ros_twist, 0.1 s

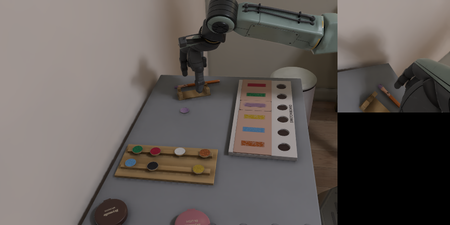R 693 -44 50, 8 3 -100, 52 -86 1, 59, tips 20 3 148, 20 110 150, 8 53 89, -13 48 79. Base. Camera 546 811 548, 21 -79 -58, -98 -19 -11

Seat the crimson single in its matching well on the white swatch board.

twist: {linear: {x: 0.031, y: 0.112, z: 0.003}, angular: {x: -0.05, y: 0.03, z: 0.70}}
gripper: {position: 0.047}
thumb: {thumb_x: 0.000, thumb_y: 0.022, thumb_z: -0.021}
index: {index_x: 0.001, index_y: -0.044, index_z: 0.003}
middle: {middle_x: 0.000, middle_y: 0.000, middle_z: 0.000}
ring: {ring_x: 0.000, ring_y: 0.000, ring_z: 0.000}
cmd_vel: {linear: {x: 0.000, y: 0.000}, angular: {z: 0.00}}
